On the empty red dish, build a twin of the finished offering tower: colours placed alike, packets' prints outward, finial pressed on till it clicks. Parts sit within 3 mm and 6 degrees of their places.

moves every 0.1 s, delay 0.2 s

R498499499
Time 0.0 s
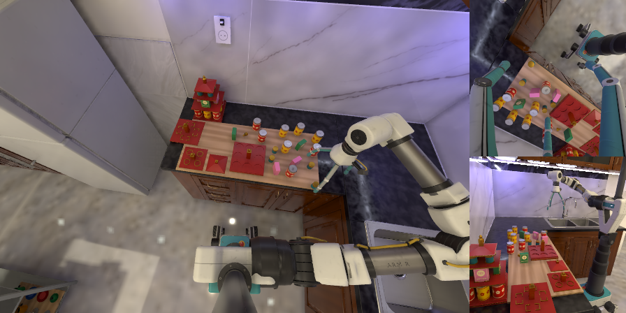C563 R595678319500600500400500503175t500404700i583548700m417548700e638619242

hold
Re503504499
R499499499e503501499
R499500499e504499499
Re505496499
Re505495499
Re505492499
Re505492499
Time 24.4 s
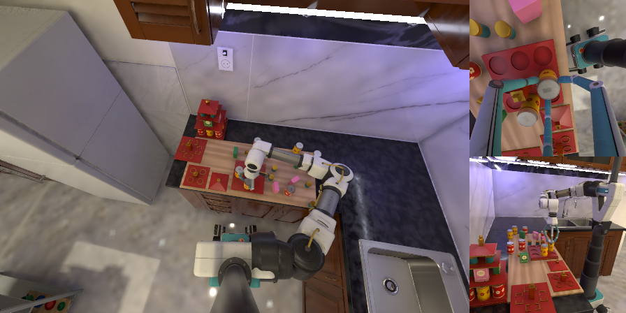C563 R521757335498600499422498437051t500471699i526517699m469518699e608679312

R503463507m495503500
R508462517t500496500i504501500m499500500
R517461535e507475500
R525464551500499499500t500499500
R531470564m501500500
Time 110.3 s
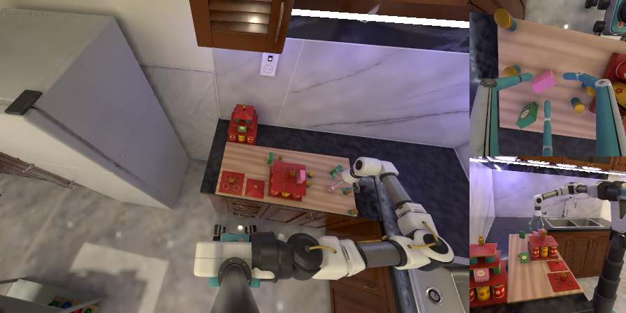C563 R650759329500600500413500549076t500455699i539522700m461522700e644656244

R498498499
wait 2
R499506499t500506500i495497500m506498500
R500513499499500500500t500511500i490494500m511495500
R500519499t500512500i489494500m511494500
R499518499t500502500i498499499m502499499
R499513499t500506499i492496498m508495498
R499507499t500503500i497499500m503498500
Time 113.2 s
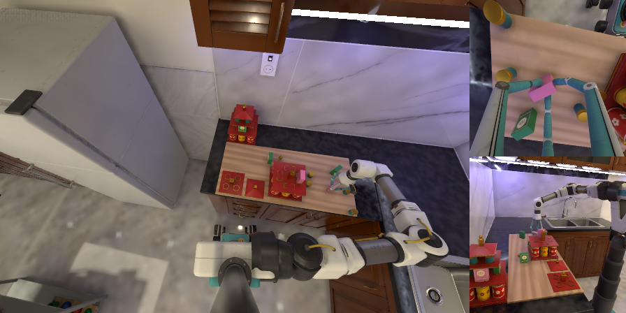C563 R650767329500600499413500549026t500481699i516510699m483511699e644658247

R487447501500493499500
R475438502499489499500
R464435505498485498500t500510497i487492495m513492495
R455438506497483497500t500511497i486491495m514491495
R449442507497481497500t500512496i484490494m516490493
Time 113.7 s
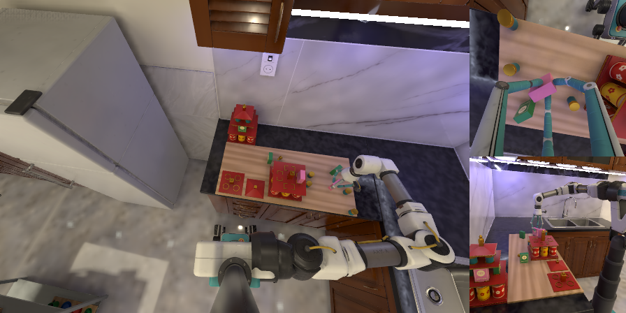C563 R647753330501600499410501543026t500481699i516509699m483511699e644656243

R444447508496480497500t500513496i483490494m517489493
R440452508496480498500
R436456509495479498500
R434460509495479498500i483491494
R432464509495479498500
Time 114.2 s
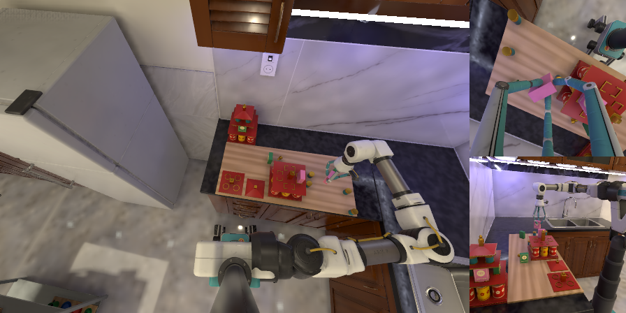C563 R628730333505600496402506518025t500481699i516509699m483510699e643655249

R430467509496479498500e490497549
R428472509495479498500
R427476509496480498500
R425483510495482499500
R423492510496484499500t500509498i489494496m511492496e473500559
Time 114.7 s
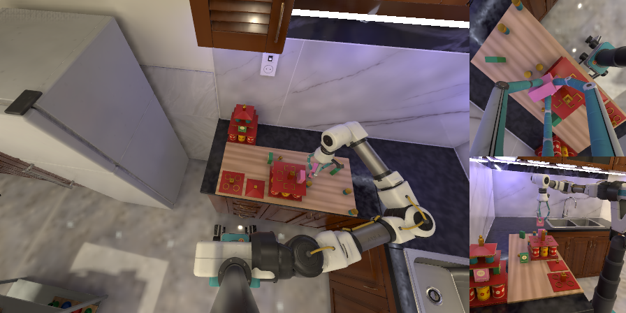C563 R601716336510599493401509489025t500481699i516509699m483510699e640655267

R428504509496487499500
R437518507498491499500e474498544
R453533504499495500500e481504529
R471547502e490511514
R486551500500499501500t500511497i487493496m513491495e496518504
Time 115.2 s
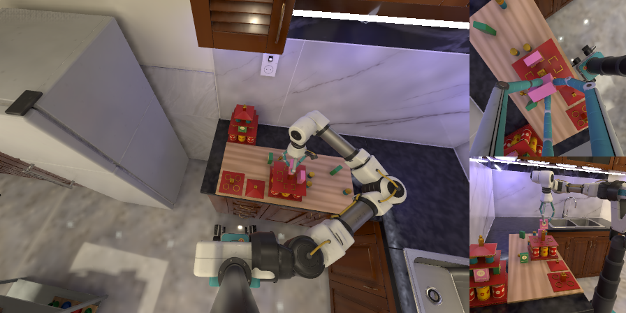C563 R573714340514598489406510467025t500481699i516509699m483510699e629655292

R495545499t500512496i485491495m515490494e501516498
R498531499t500513496i484490494m517489494e501512497
R498517498
Rt500509498i489494497m512492496
hold
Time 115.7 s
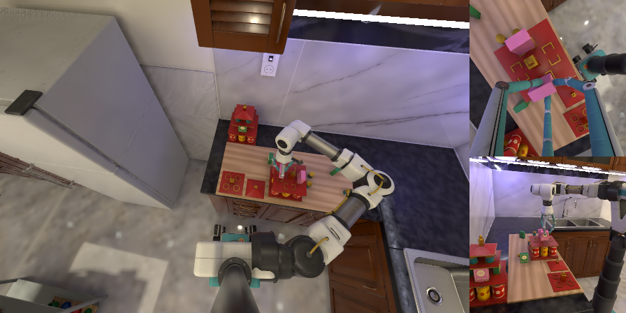C563 R566732341514598489407509465025t500481699i515509699m483510699e626660296

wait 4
R499499498
hold
hold
R500501498500499499500
R500504497500498498500
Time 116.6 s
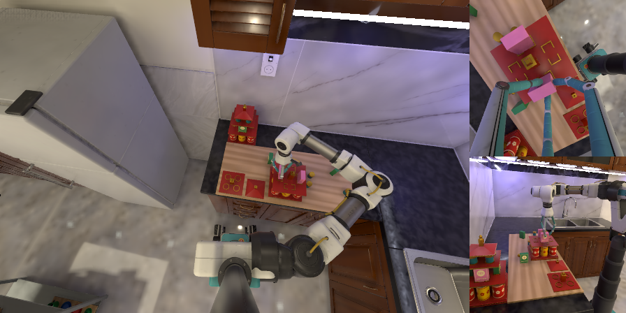C563 R565734341514598489407509465025t500481699i516509700m483510699e626661296

R499507496
R498509497
R498507499501500501500
R499504501502500502500
R502502499505500506500
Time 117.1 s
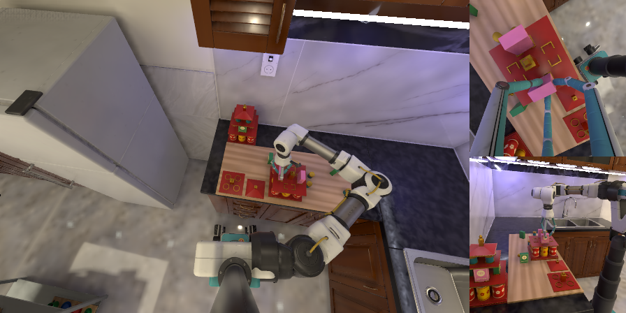C563 R566737340516598489408511463025t500481699i516509700m483510699e626662296

R505502495507499509500
R507503493508499511500
R508503492507500510500
R505502494505500507500
hold
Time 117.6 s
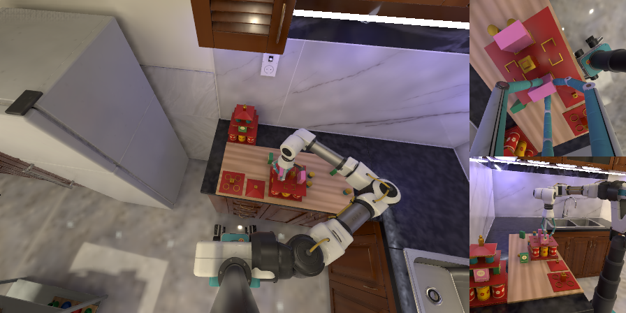C563 R567739340506600497407504463025t500481699i516509700m483510699e631662289

Ri490493496
Rt500511497i488492495m514491495
Rt500510497i489492496m513491495
R499500499t500509497i490493496m512492495
Rt500505499i495497498m506496498
R499499499t500501500i500501500m500500501
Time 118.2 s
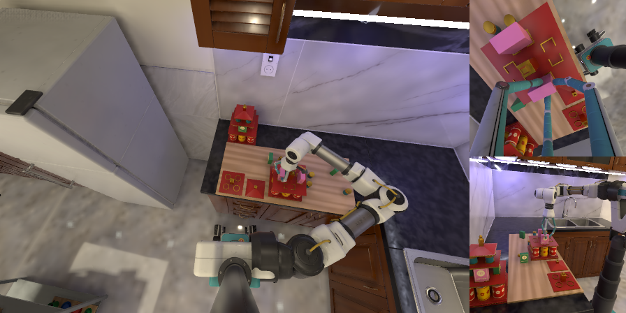C563 R567739339501600500407501463025t500481699i515509699m483510699e634662283

Rt500499500i501500500m499500500
R499498499t500498500i501500500m499500500
R499497499t500498500i502501500m499501499
R499495499t500497500i502502500m498501500
R499488499t500493500i507504500m494503500
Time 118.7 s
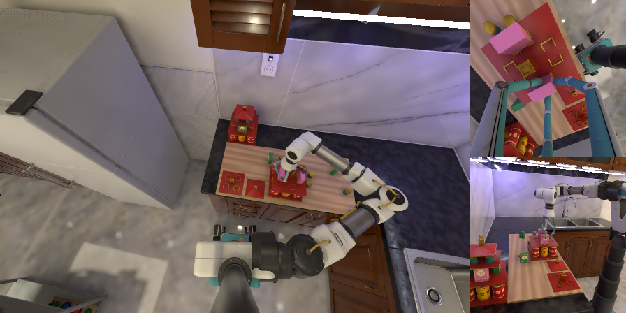C563 R568739339501600500407501463029t500479700i517510699m481511699e634662283

R499478499m495503500
R498469500500499500500m497502500
R498464500500498500500
R497467508500495500500
R495477520500490500500
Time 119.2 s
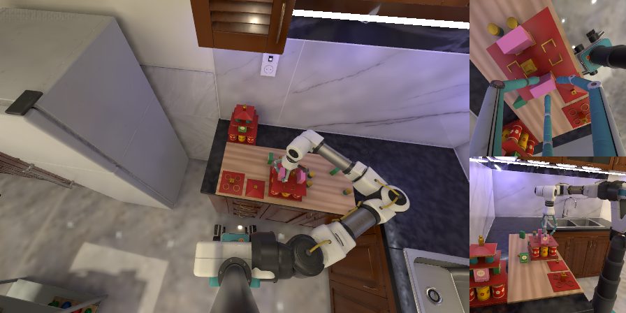C563 R568734339501600500407501463044t500472700i524514699m475514699e634661282

R493489535499484500500
R491500550499477500500e481499533
R490508557500471500500
R490515560500467500500
R490520558501465500500
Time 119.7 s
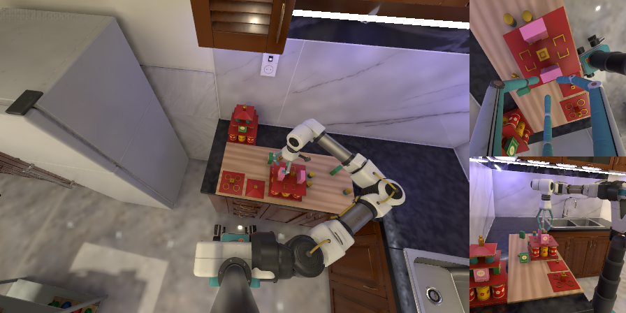C563 R566726349501600499414500449044t500472700i524514699m475514699e630659290

R490527555501464500500
R491534551501463500500
R492542546501464500500
R493548538501466500500
R494553530502470501500
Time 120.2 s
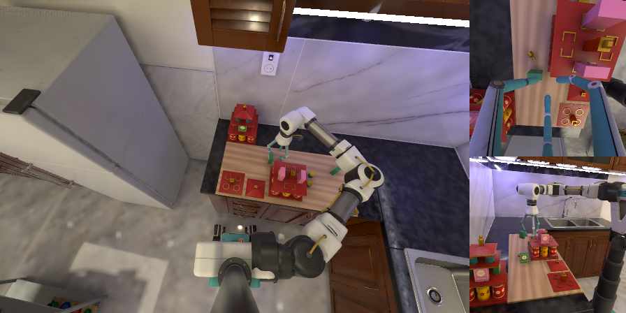C563 R562733372500600499448499415044t500472700i524514699m475514699e619660305

R496551520502477501500
R497543510502485500500
R499529504
R498515500501497500500
hold
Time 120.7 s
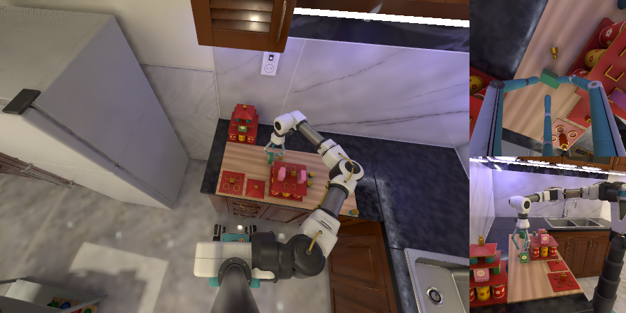C563 R561753384500600499484499401044t500472700i524514699m475514699e610669311

R499501499
hold
hold
R499506498
R499513498
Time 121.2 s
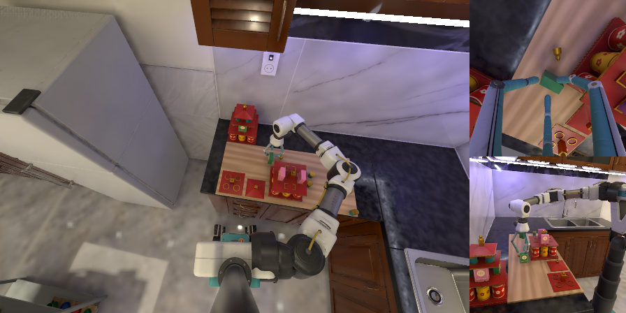C563 R561758385500600500487500401044t500472700i524514699m475514699e610671312

R499518498
R499517499
R499512499
R499507499
R499503499
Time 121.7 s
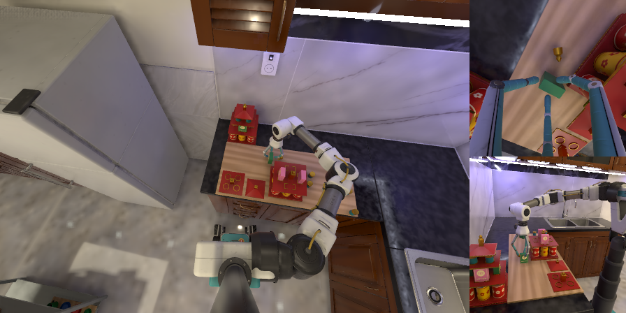C563 R561763385500600500487500401044t500472700i524514699m475514699e609673312

hold
hold
hold
Rt500503500i498499500m502499500
R499499499t500505500i496498500m504498500
R499500499t500505500i496498500
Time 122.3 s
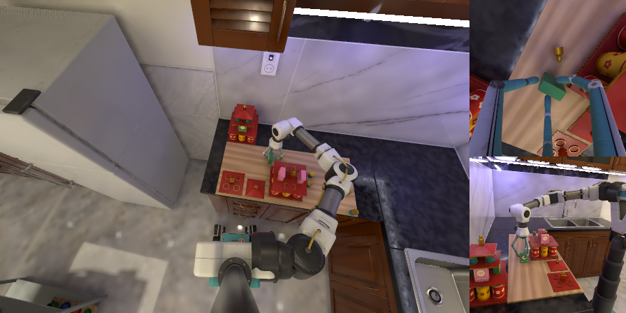C563 R561765385500600500487500401044t500472700i524514699m475514699e609674312

Rt500505500i496498500m503498500
Rt500505500i496497500m503498500
Rt500501500i496497500m503498500
Rt500499500i496497500m503498501
Ri500501500m504498501
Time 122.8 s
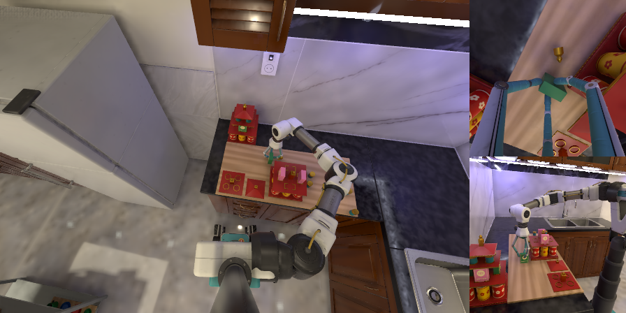C563 R561765385500600500487500401030t500479700i518511700m481511699e609674312

Rt500504499i496498499m503499499
R499496499t500509498i490495497m508496497
R499486499t500508498i491495497m507496497
R499472499500502499500t500507498i490495497m509495497
R499455499500509499500t500508498i488493496m511494496
R498444499498519499500i487493495m512494495
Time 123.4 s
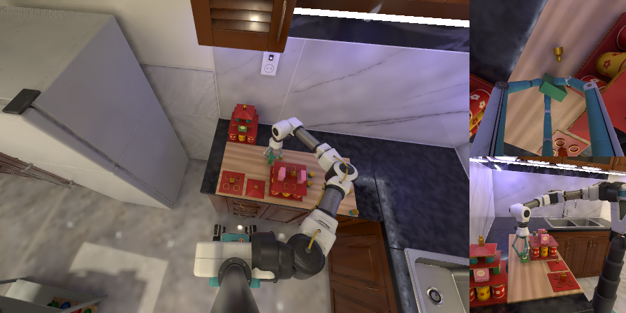C563 R561764385500600500487500401027t500481699i517510700m482510699e609674311

R498441499497529498500t500509497m513493495
R499444499496535498500t500510497i485492494m514493495
R501452496496536497500t500512497i483491494m516492495
R506460492497536497500t500512496i482490493m517491494
R514467483497538496500
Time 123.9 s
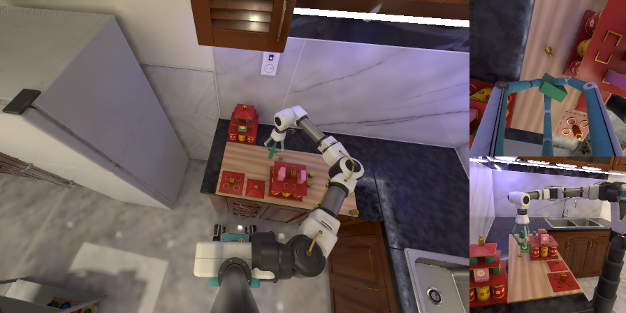C563 R561743385501600497456498410025t500482699i516509699m483510699e610666313

R521471476497542496500
R527476469496546495500
R531480466496549494500
R533486463496549493500
R535491460496548493500e527494471
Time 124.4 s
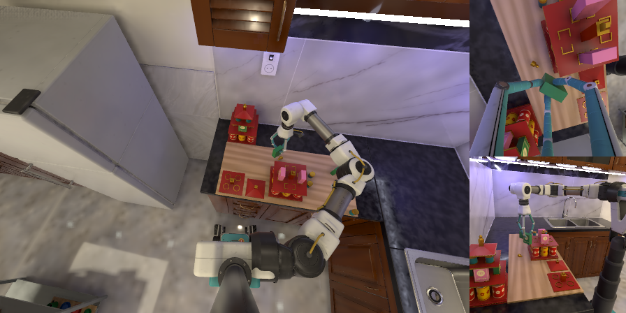C563 R568730377503600492414498449025t500482698i516510699m483510699e614660309

R536497458497543493500
R536503459497537493500
R529510467498525495500
R520515476t500511497i482491493m517492494
R510513487
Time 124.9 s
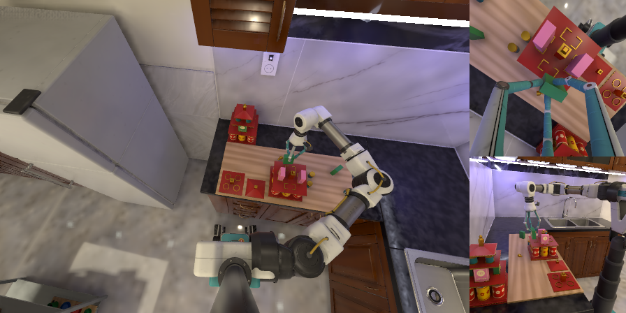C563 R583729361505599485401506508025t500482698i516510699m483510699e625658297

hold
Rt500508497i484492494m515494495
Rt500506498i487494495m512496496
hold
hold
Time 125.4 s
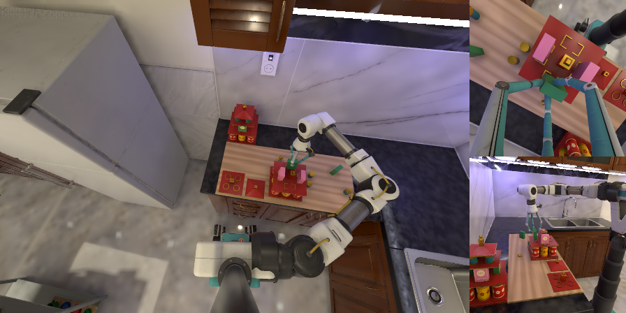C563 R587733356505598484401508515025t500482698i516510699m483510699e629660292

R500501498500499503500
R501503497500499505500
R502507497500499505500
R501508498
R499507500
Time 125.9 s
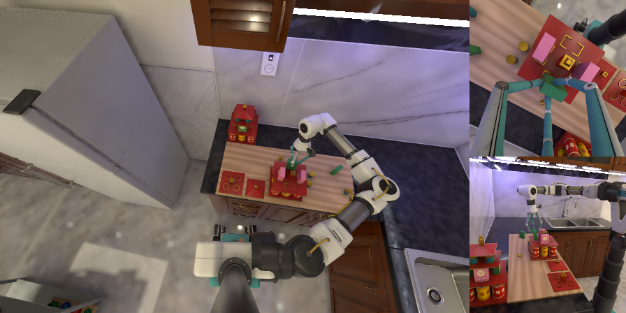C563 R587734356502599483401505514026t500482698i516510699m482511699e629660291

R497504500502500501500
R498502496507500502500
R500502492511500504500
R502503488513500504500
R503503488512501504500
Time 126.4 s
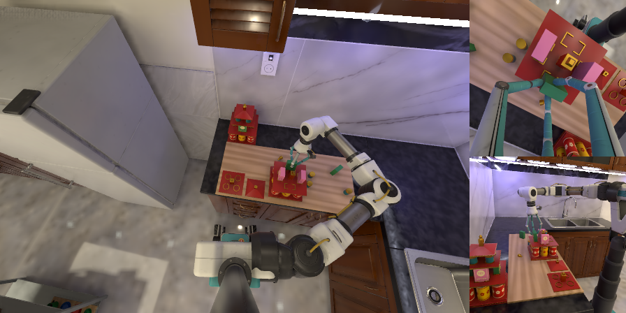C563 R587737356500599487401502514026t500482698i516510699m482511699e631661289

R501502492508501503500
hold
hold
Ri485494496m513495497
hold
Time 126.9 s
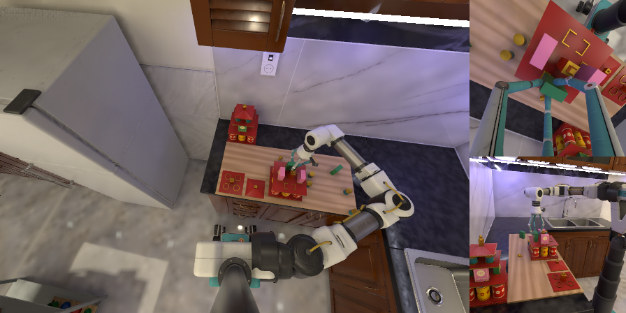C563 R587738354495600500401495514025t500482698i516510699m482511699e636661278

R499499498
Rt500503500i493497498m507497498
Rt500499500i500500499m500500499
R499498499i501500500m499500500
Rt500498500i501500500m499501500
R499496499t500498500i502501500m499501500
R498495499t500497500i502501500m498502500
R499488499t500494500i505503500m495503500
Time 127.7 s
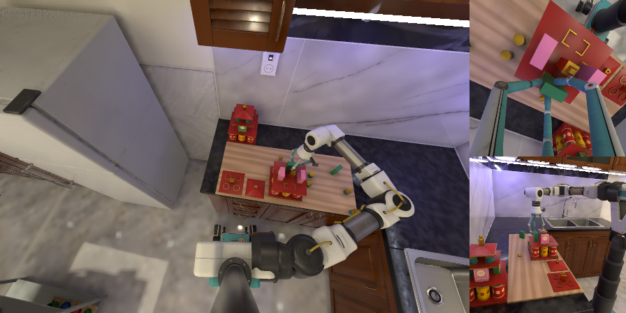C563 R588738354495600500401495514029t500481698i518511699m480511699e636661278

R499477499t500494501m496502500
R502469502500499499500t500495501i504502500
R507469507500497499500
R517475518500493499500i501500500
R531483531501487499500
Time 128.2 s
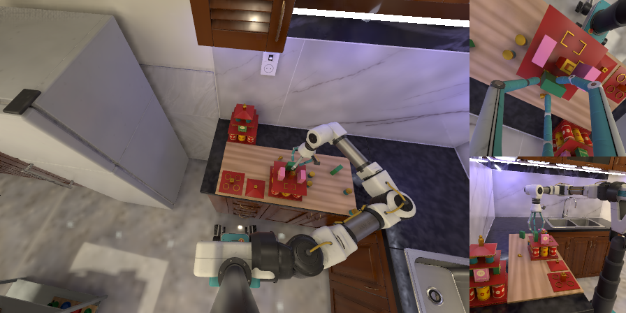C563 R588733354495600500401495514042t500473699i524514699m476514699e636660278

R542491541501480499500
R549500547501474499500
R550509548501470498500
R549517548502468498500
R547525546502468498500
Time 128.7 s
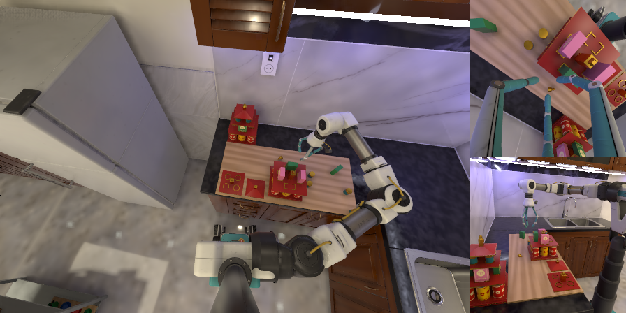C563 R600726367496600499400496494043t500472699i524514699m476514699e634659283

R546532544502468498500
R543539540502469497500
R539545537502471497500
R532544530502476497500
R523538522501483498500
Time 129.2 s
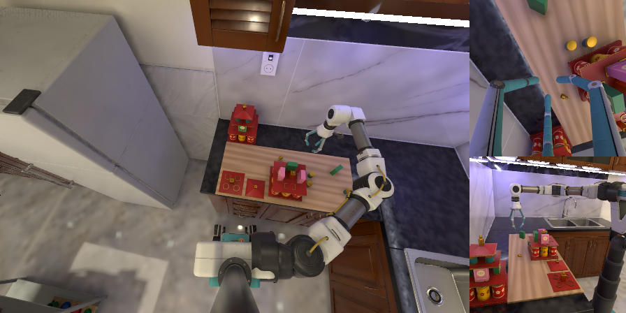C563 R620737385497600499412497452043t500472699i525514699m476514699e625662296

R514526513501490498500
R506515506501495498500
hold
R500500499
hold
